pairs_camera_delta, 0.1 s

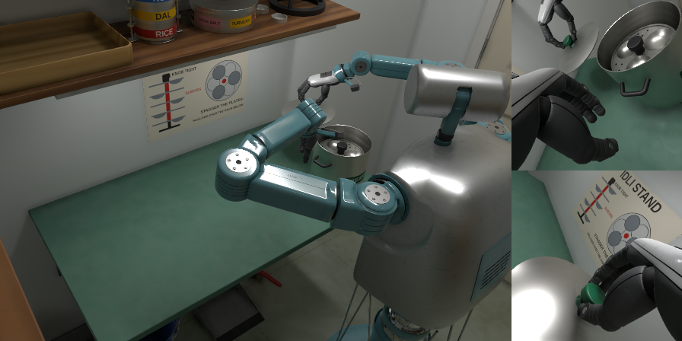R 190 -238 1620, -30 73 62, -95 -31 -8, 25, tips 16 29 124, 19 69 125, 3 68 125. L 150 -50 1371, -6 78 62, -9 61 -78, 34, tips 15 -22 124, 21 -71 126, 4 -71 125. Base. Camera 1042, 6 -78 -62

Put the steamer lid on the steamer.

R: position x=+20 y=-6 z=-39 rotation rx=-0.5 ry=+0.8 rz=+1.0 grip=-14 thumb thumb_x=+3 thumb_y=+35 thumb_z=-15 index index_x=+0 index_y=-26 index_z=-10 middle middle_x=+2 middle_y=-14 middle_z=-5 | L: position x=+0 y=+0 z=+0 grip=+1 thumb thumb_x=+0 thumb_y=+1 thumb_z=+1 index index_x=+0 index_y=+0 index_z=+0 middle middle_x=-1 middle_y=+0 middle_z=+1 | base forward=+0 left=+0 turn_left=+0.0
